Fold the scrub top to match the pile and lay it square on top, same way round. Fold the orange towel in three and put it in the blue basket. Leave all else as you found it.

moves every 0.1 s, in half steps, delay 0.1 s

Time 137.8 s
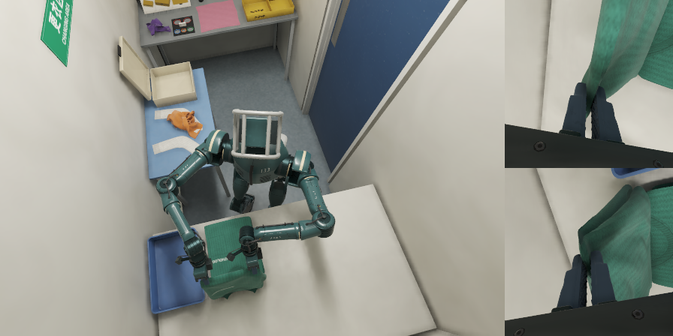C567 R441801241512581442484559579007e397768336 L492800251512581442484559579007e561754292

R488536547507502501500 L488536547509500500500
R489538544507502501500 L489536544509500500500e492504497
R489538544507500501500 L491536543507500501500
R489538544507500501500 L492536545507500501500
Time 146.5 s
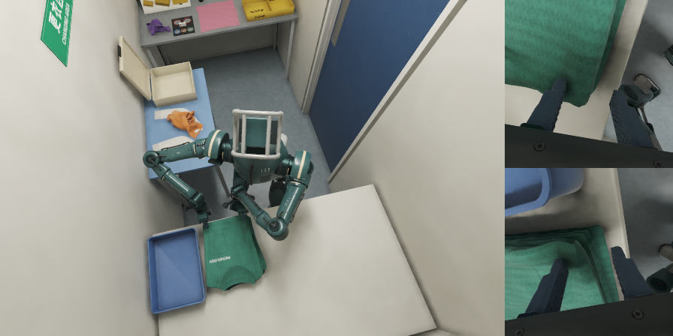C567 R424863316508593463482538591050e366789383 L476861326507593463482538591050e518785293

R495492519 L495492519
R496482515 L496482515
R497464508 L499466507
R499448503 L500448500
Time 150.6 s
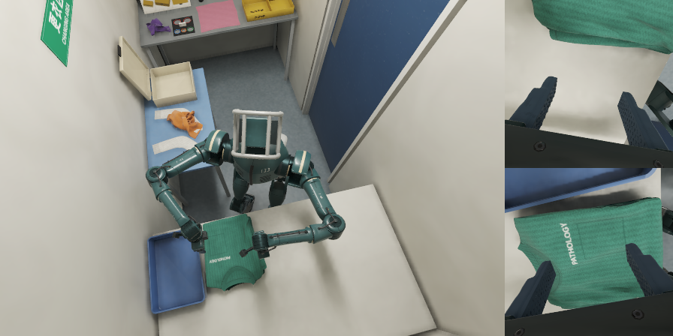C567 R430818280503599488478512597080e383768349 L503814276504600501478500597069e572764291

R519534410 L534558478
R522534412496500500500 L535558480499500503500
R522536412494500501500 L535558480497500503500
R521536410 L536558478
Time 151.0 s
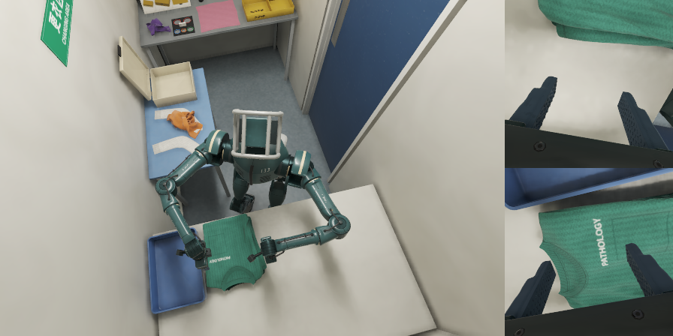C567 R434825262504599486478515596080e394772337 L510826271502600501478500597069e580770292

R519532415496500500500 L534554478499500503500
R513520446 L520534487
L507512497
R497498499497500499500
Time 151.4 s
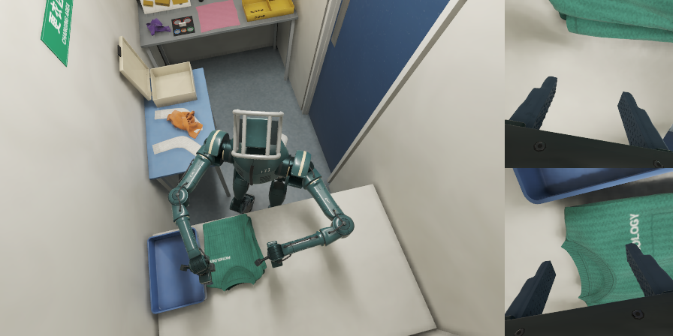C567 R438830248504599484478516596080e408776327 L515835268500600500478500598069e585776293

hold
R497504497500500500500 L500504500499500503507
R480522494505500507500 L495524502499500507500
R461540491510500513500 L489548505498500514500
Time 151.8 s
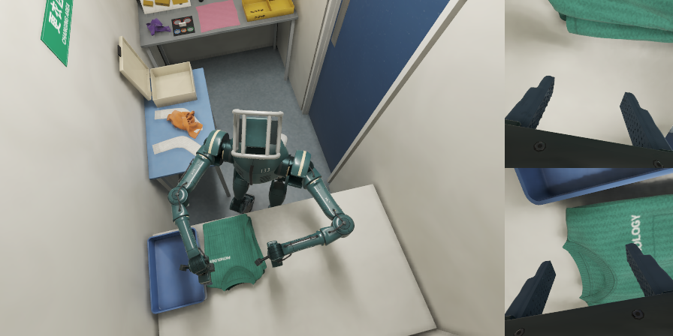C567 R437831248504599484478517596080e408777327 L515836268499600499478500598076e586776293

R455552492511502515500 L486562504497500519500
R457552493511502515500 L488562503495500519500e519526509
R465550496512502517500 L488560503495500518500
R474550496514500516500 L489560500495500518500
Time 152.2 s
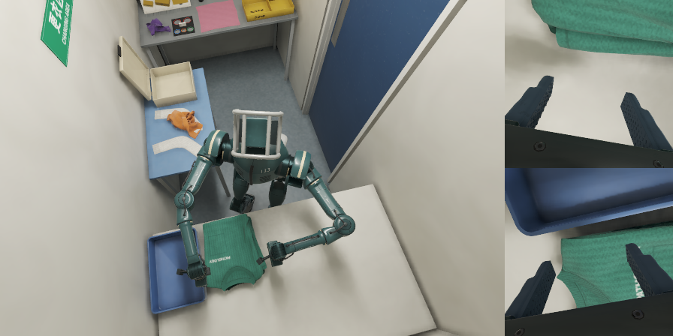C567 R428841246493599492478507597080e414781324 L512848269487599497478500598076e589782295

R484550498509500509500 L492564501497500512500
R491548500504500505500 L494564501
R493548499 L494562501501500502500
R497544499 L496556500
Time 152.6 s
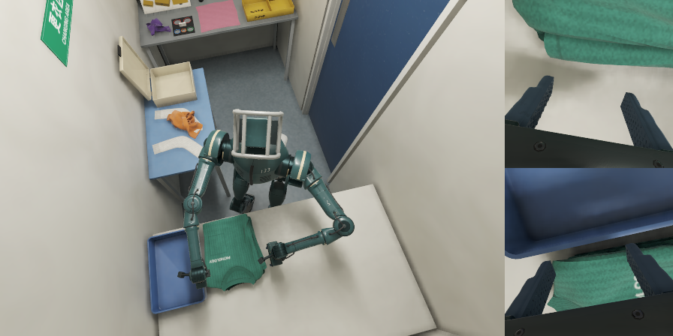C567 R425851246487599497478500598080e422787322 L511861269480598495478500598076e591788295

R500528500 L500538500
R500510500
hold
hold
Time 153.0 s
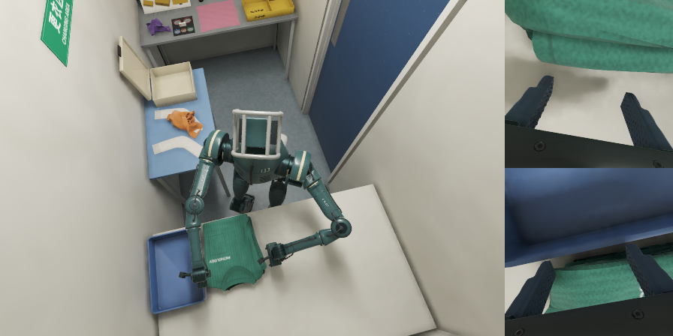C567 R424856246487599497478500598080e423791321 L510868269480598496478500598076e589792295

hold
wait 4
R501502502 L495500498
R500504504 L488500499
R501506506 L484500498
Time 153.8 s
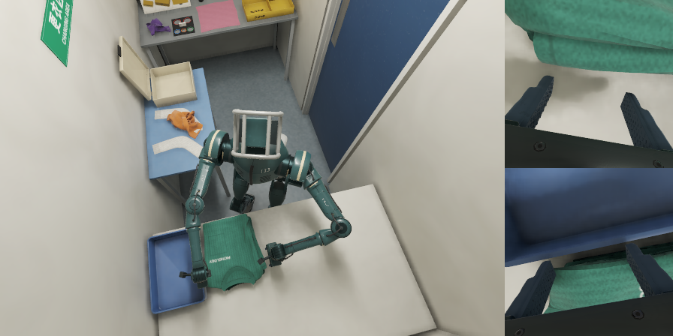C567 R425856246487599497478500597080e423791321 L510868269480598496478500598076e589792295

R502506505 L484500498
R504506505 L484500498
R504508505 L484500498
R504510505 L483498497
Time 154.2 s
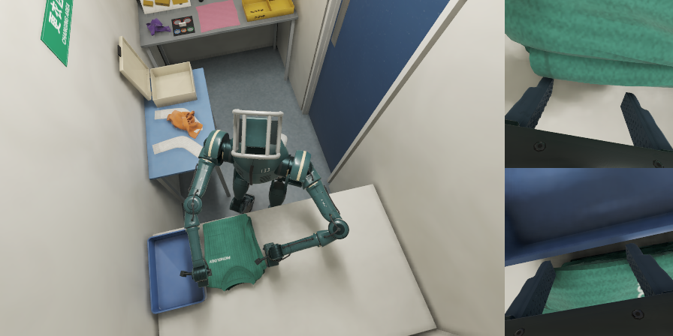C567 R425857247487599497478500598080e421791322 L507868268480598496478500598076e586792293

R504512505 L485498496
R503512503 L486496498
R505512502 L486494498
R507512501 L485492496e486490493
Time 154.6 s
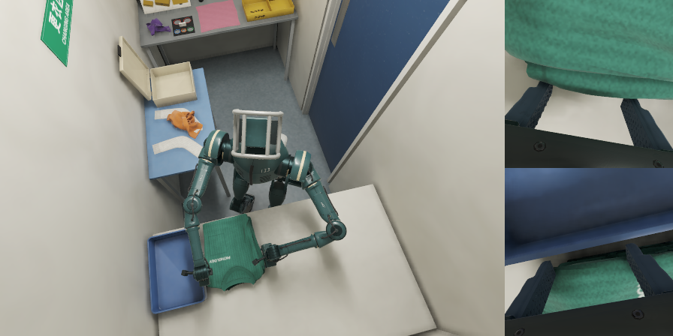C567 R426860248487599497478500598080e420792322 L503867268480598496478500598076e584792292

R507510501 L487492495
R505510502 L486492498500500500497
R505510502 L484494498500500500490
R507508501 L484494498500500500505
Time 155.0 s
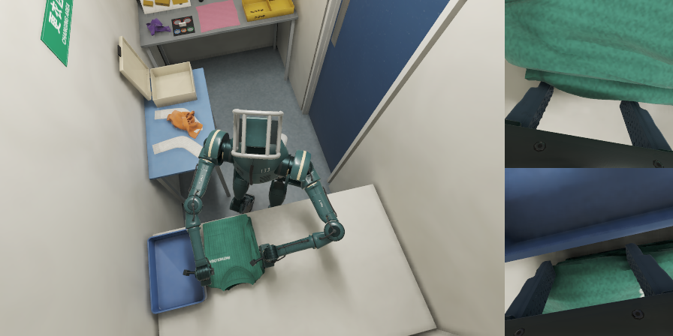C567 R427862248487599497478500598080e421793322 L501865267480598495478500597070e581791291

R507506501 L486494498500500500509
R504504500
L497498497
hold
